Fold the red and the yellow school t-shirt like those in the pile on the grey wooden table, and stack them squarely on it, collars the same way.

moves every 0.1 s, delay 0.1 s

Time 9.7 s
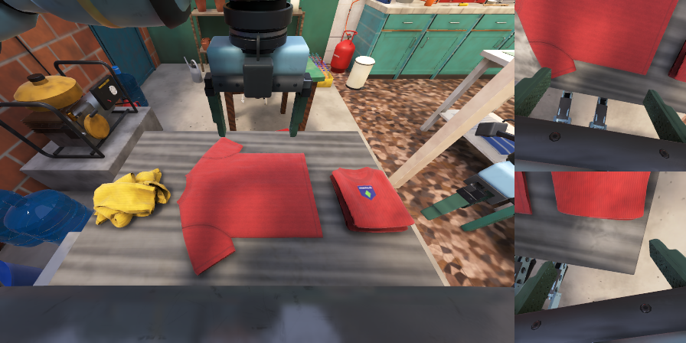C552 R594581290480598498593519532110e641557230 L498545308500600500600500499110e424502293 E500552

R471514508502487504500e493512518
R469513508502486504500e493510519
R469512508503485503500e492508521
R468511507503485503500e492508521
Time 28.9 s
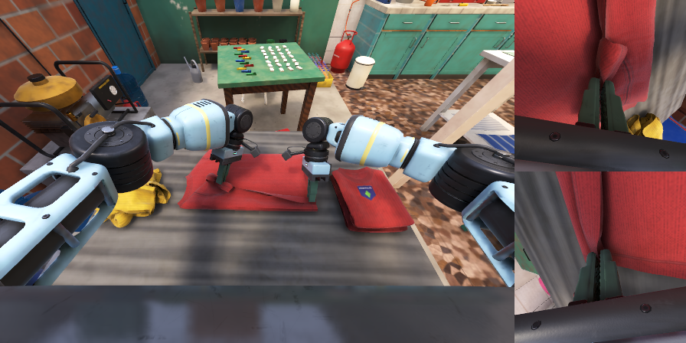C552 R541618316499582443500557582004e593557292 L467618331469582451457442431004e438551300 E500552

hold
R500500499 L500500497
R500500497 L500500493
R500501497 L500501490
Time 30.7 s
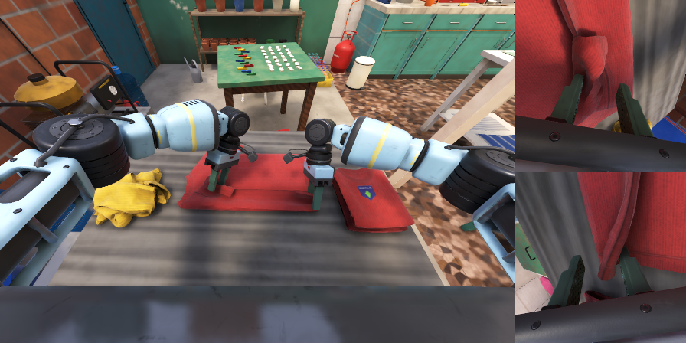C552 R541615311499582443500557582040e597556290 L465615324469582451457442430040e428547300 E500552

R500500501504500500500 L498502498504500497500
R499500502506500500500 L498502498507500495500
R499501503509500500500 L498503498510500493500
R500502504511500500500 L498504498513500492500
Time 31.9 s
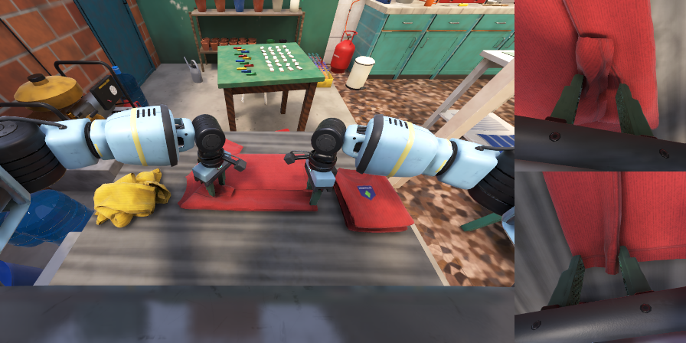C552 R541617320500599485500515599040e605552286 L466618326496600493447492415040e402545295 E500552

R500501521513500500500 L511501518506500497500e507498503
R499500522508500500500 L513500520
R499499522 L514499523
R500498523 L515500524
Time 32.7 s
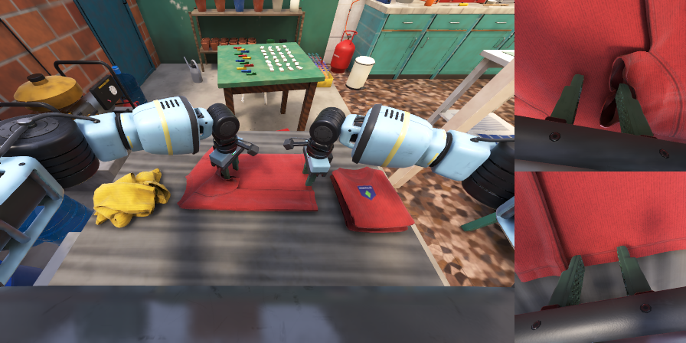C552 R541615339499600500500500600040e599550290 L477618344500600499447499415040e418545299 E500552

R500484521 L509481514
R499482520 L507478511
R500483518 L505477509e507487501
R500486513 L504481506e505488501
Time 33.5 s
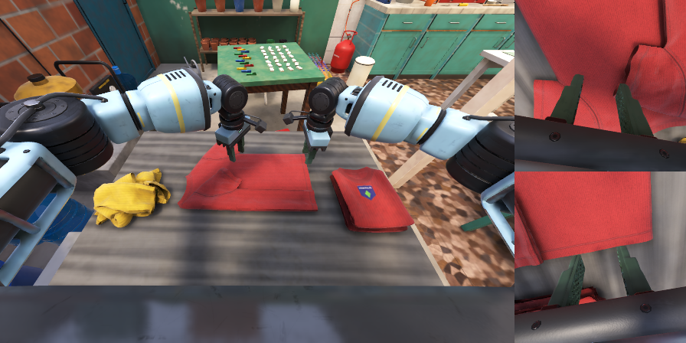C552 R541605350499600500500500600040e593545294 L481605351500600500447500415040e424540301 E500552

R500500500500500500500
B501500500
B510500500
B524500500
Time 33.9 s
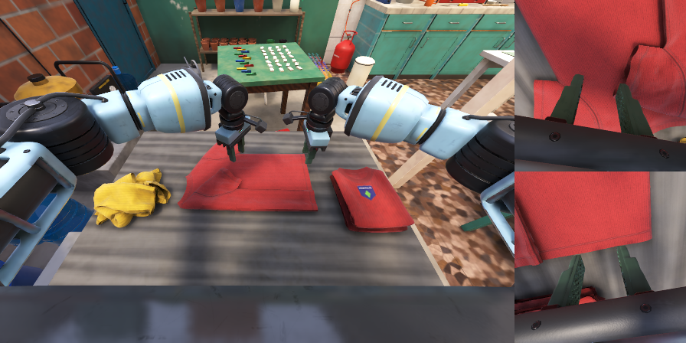C552 R541605351500600500500500600040e593545295 L481605351500600500447500415040e424540302 E500552

B535500500
B537500500
B527500500
hold
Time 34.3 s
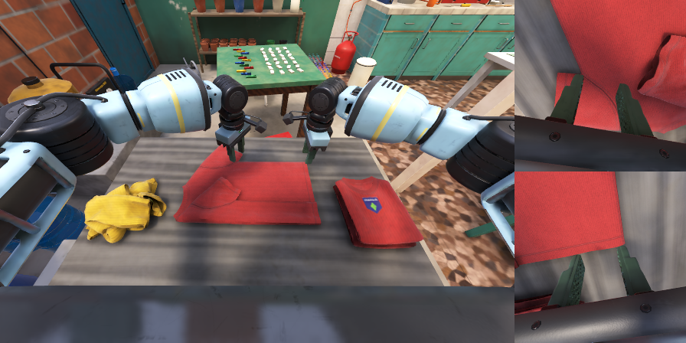C552 R541605350500600499500501600040e593545293 L481605350500600499447499415040e424539300 E500552

hold
hold
hold
hold
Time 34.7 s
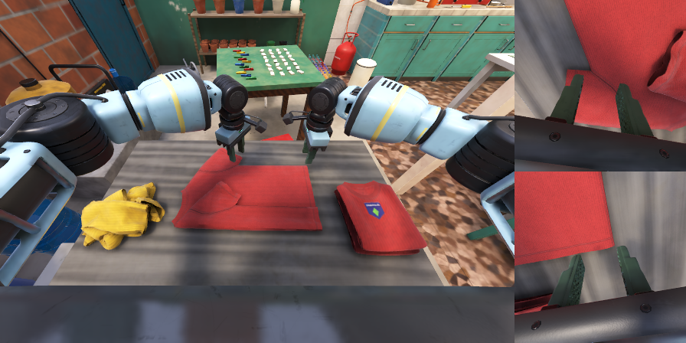C552 R541604351500600500500500600040e593545294 L481605351500600500447500415040e424540301 E500552

hold
hold
R500500499 L497500503
R500502499500500500497 L493501509
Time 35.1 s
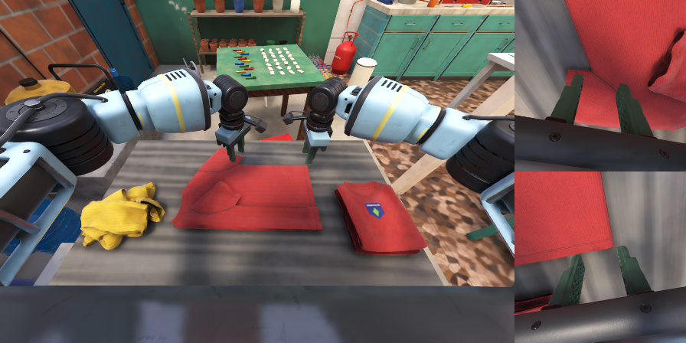C552 R541605350500600500500500600040e593545294 L481605351500600500447500415040e424540301 E500552

R500505499 L489503515
R500507498 L487504518500500500497
R500509498 L485506519
R500511498500500500497 L485509519
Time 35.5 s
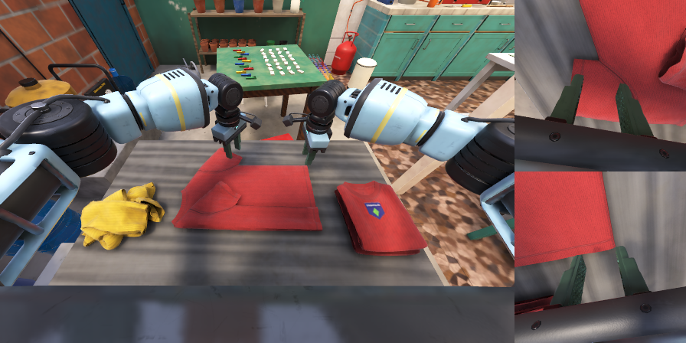C552 R541607350500600500500500600037e594547293 L476606357500600499447499415037e426541301 E500552

R500514498 L486512517
R500515498 L489513514501500500497
R500515499 L491515511
R500515499500500500497 L493518508
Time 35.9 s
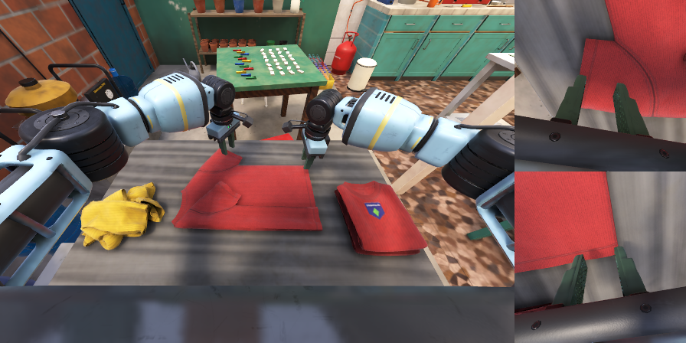C552 R541613349500600500500500600034e593550293 L471611364500600500447500415034e429545301 E500552

R500512499 L495516505
R500509500 L497511503
R500504500 L498506501
R500502500 L500502500
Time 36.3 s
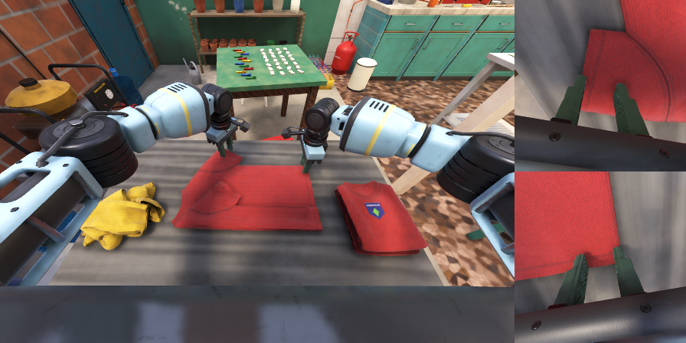C552 R541618349500600500500500600031e593552293 L469617366500600500447500415034e431548300 E500552

hold
hold
R500502500 L500502499
R500503500 L499504499
R500504500 L499505499
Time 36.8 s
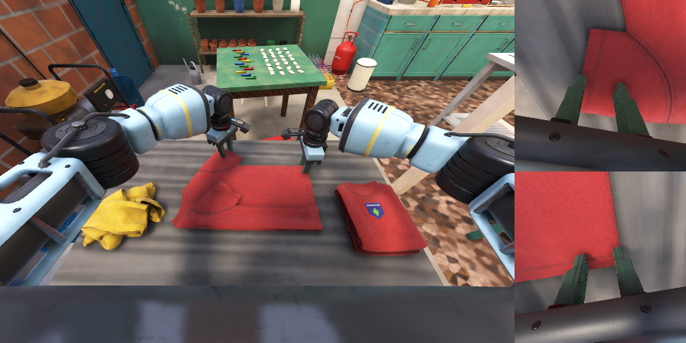C552 R541618349500600500500500600031e593552293 L469618366500600500447500415034e430549300 E500552

R500504499 L499505499
R500505499 L499505498
R500505500 L499505498
hold
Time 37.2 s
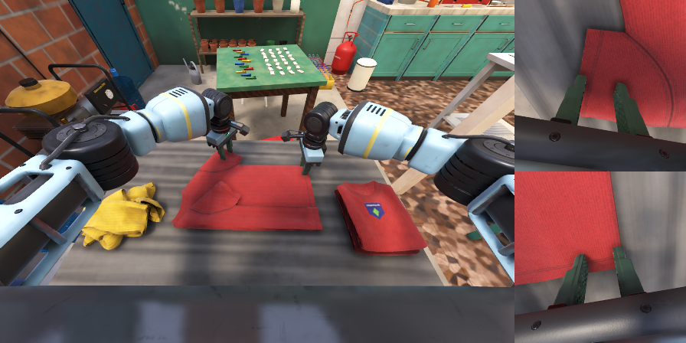C552 R541620349500600500500500600031e593553293 L469620365500600500447500415034e429550300 E500552

L500501500
hold
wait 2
R500501500 L500501500
R500503500 L500503500
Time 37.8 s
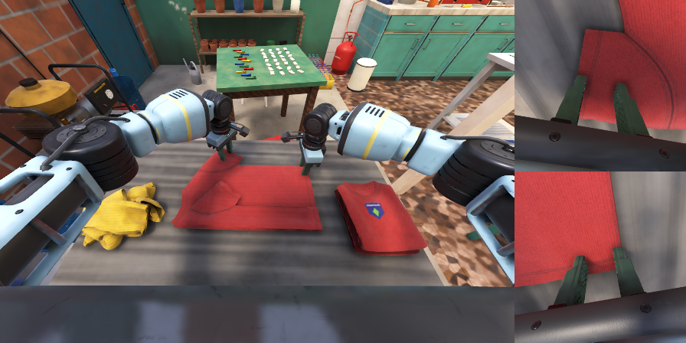C552 R541621349500600500500500600031e593553293 L469621365500600500447500415034e430550300 E500552

R500504500 L500504500
R500504500 L500503500
R500504500 L500503500
L500504500500500499497
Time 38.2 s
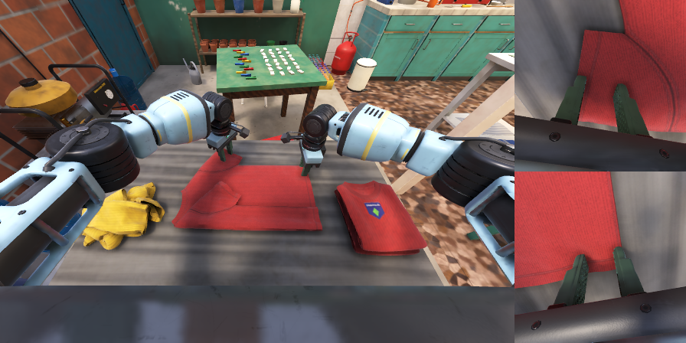C552 R541621349500600500500500600031e592554293 L469622365500600500447500415034e430551300 E500552

L500504501499500499509
R500504500501500500493 L500505500499500500495
R500504498 L499504499
R500504497500500500490 L498504497500500500490
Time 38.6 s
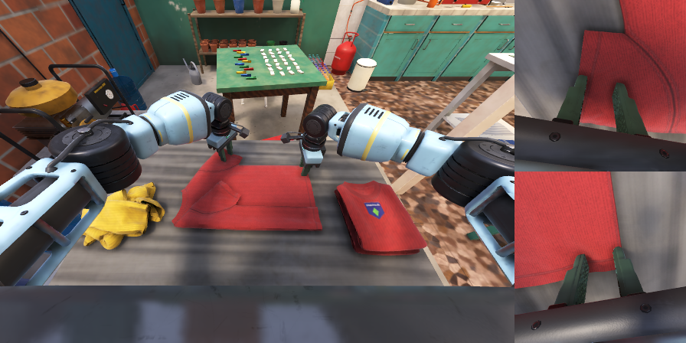C552 R541621349500600501500499600024e593554293 L469622365500600500447500415026e430551300 E500552

R500504497499500500494 L497504497500500500493
R500504496500500500490 L497504496499500500490
R500504496 L497504496
R501503496500500500497 L497504496500500501496
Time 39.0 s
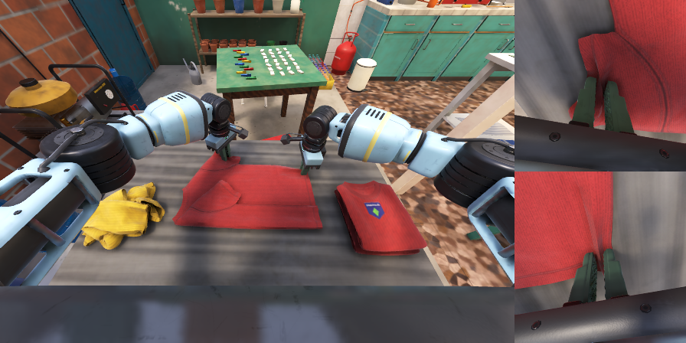C552 R541621347500600501500499600010e594554292 L468622364501600500447501415012e427551300 E500552

R501504495 L497503496
R501504496499500500495 L497503496499500500495
hold
R500504498 L498504498
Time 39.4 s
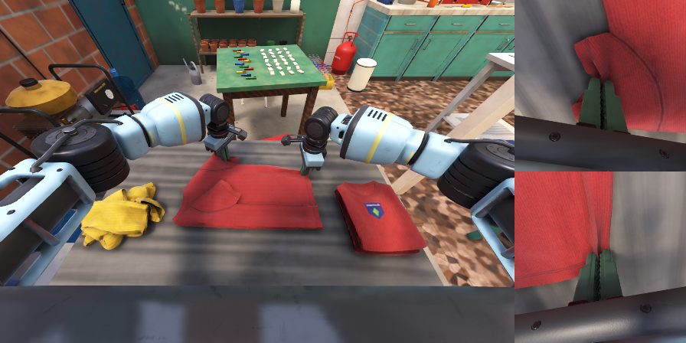C552 R541621346500600500500500600004e595554292 L467622363501600500447501415003e425551300 E500552

R500504498500500499500
hold
hold
hold
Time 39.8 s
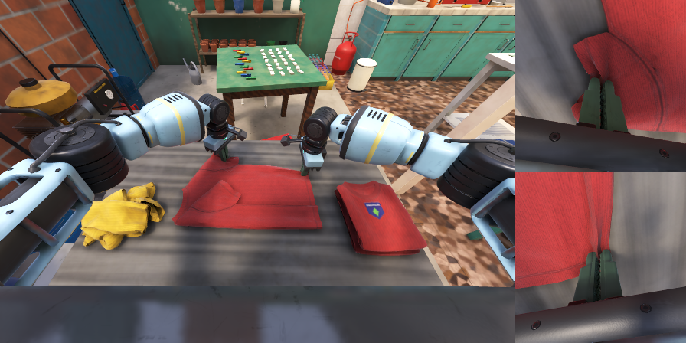C552 R541621346500600501500499600004e595554292 L467622362501600500447501415003e424551300 E500552

R501502499499500500500 L499499499499498501500
R501501499 L499495499499496501500
R500499499 L499490498500494501500
R500497499 L500485497500493500500
R500496498 L500483495500492500500
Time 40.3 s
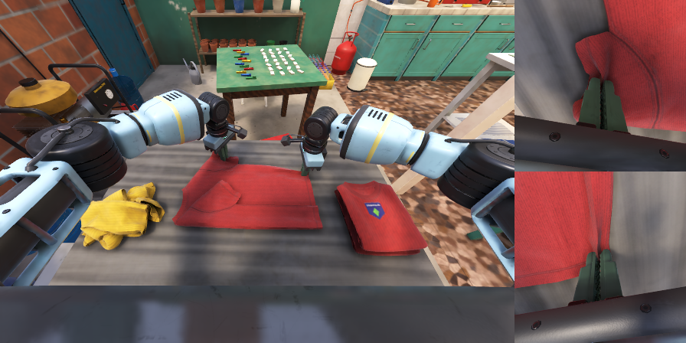C552 R541621345500600500500500600004e595554292 L467619361499600500453500412003e423549300 E500552

R501495498 L500483494500491500500
R501495497 L500482491500490500500
R500494496 L500483489499490500500
R500495495 L500484487499490500500
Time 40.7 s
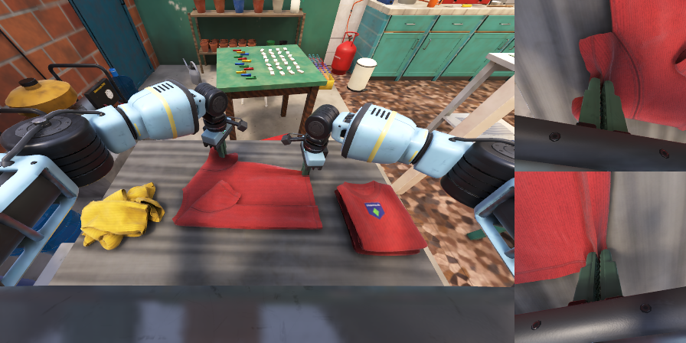C552 R541619344500600500500500600004e596553291 L467612358500600500465500406003e418545299 E500552

R500495495 L500484485500490500500
R500496495 L500486484500490500500e485489497
R500496494 L500488482500490500500
R500497493501500501500 L500489481501490500500
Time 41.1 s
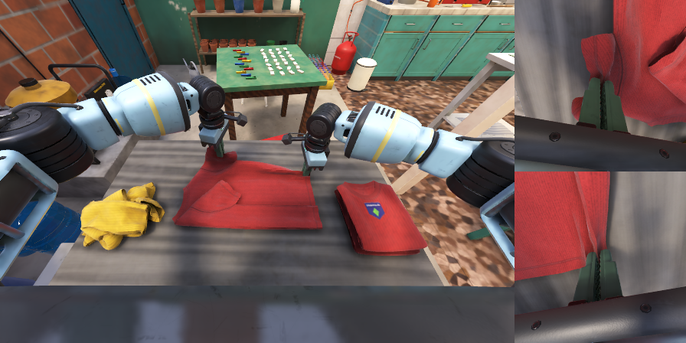C552 R541616342500600500500500600004e598552291 L467605352500600500479500402003e411541298 E500552

R500497493502500501500 L500491480502490500500
R500498493505500500500 L500493479505490499500
R500498493508500500500 L500495478507490499500
R500499492509500500500 L500497478508490500500
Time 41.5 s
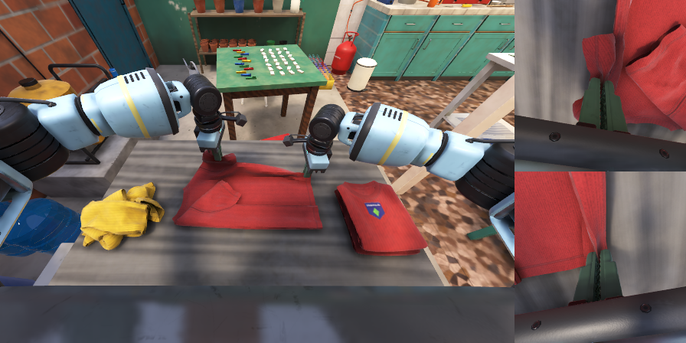C552 R541615339500600505500495600004e602552288 L467601343500600506494506400003e403539295 E500552

R500499492509500500500 L501499479509490500500
R500500492508500500500 L501501479509490500500e487495494
R500501492508500500500 L500503479509490501500
R500501493509500500500 L500504480509490501500
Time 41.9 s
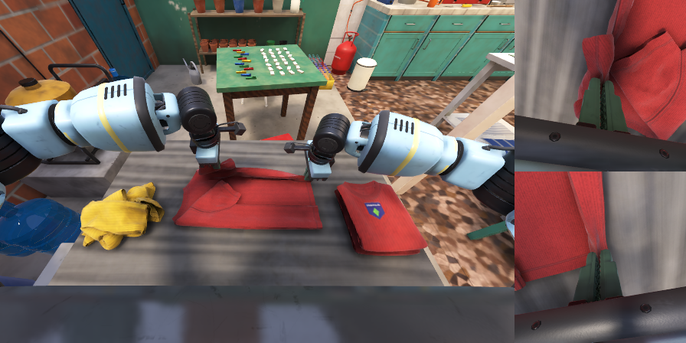C552 R541615336500598518500482598004e607552285 L467601334498598519508519402003e397537293 E500552

R500501493509500501500e508499494 L500506480509489501500
R499501493509500501500 L500509481509489502500
R499502494510499500500 L500511481509489503500
R500503494510500500500 L500513483509489503500
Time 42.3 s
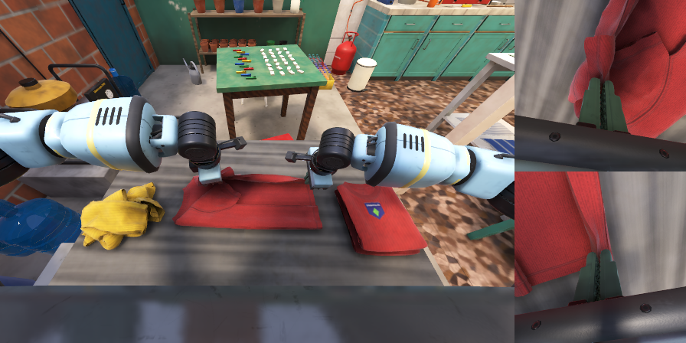C552 R541615333500595532500468595004e610553283 L467604325492595531522532408003e397539292 E500552

R500503495510500500500 L500514485509489503500
R500504495509500500500 L500515487509490503500
R500504496509500500500 L500515490509490504500
R500503498509500500500 L500515493508490504500
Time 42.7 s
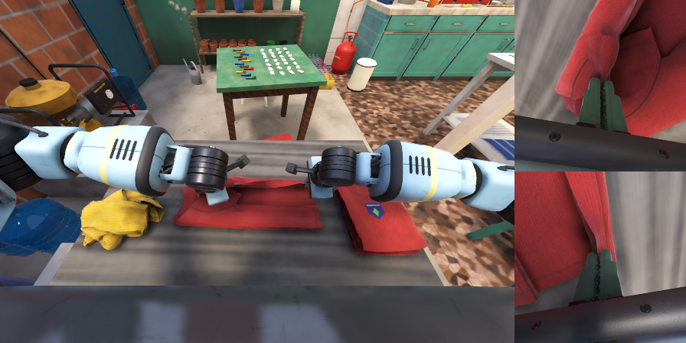C552 R541617331500589545500455589003e613555280 L467610319482589542534545418003e402544295 E500552

R500504498508500500500 L500515494507491504500
R500503498507500500500 L500514496507492503500
R500503499507500500500 L500513498506492503500
L500508499
